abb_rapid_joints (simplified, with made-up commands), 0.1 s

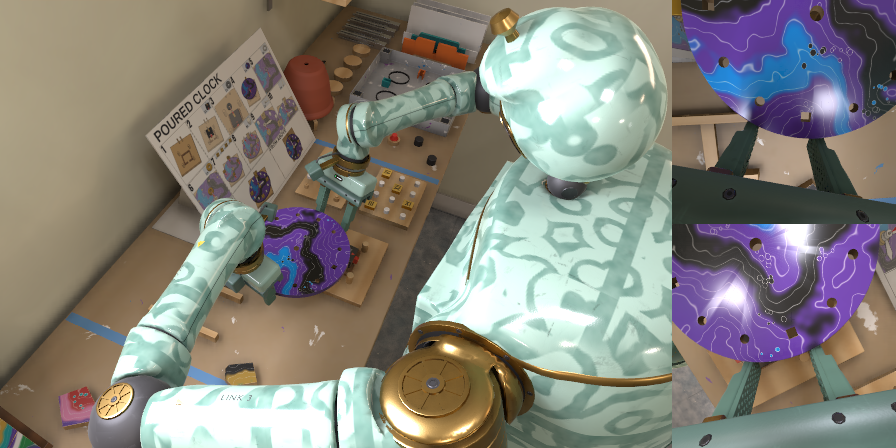R joints 65 49 -75 118 99 -93 10, 408 -151 96, 3 24 -97, 99 -10 1, 51. L joints 73 30 -84 106 100 -92 7, 428 59 86, 0 -22 -98, -100 9 -2, 51. Torso joints 336. Base. Camera 79 463 867, 31 -59 -75, -84 -54 9
T_ROB_R: MoveAbsJ [65.3,48.6,-74.9,118.3,99.2,-92.8,9.8], v10, fine, tool0;
T_ROB_R: g_MoveTo 51.1;
T_ROB_L: MoveAbsJ [73.5,30.2,-84.5,105.6,99.6,-92.0,6.5], v10, fine, tool0;
T_ROB_L: g_MoveTo 50.9;
Set_torso [335.6];
Set_base [0.0,0.0,0.0];

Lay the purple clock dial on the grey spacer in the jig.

T_ROB_R: MoveAbsJ [62.5,54.9,-73.8,120.5,99.9,-90.0,1.7], v300, fine, tool0;
T_ROB_R: g_MoveTo 50.5;
T_ROB_L: MoveAbsJ [73.2,23.9,-85.9,106.5,96.5,-90.6,15.7], v400, fine, tool0;
T_ROB_L: g_MoveTo 50.0;
Set_base [-0.1,0.0,0.0];
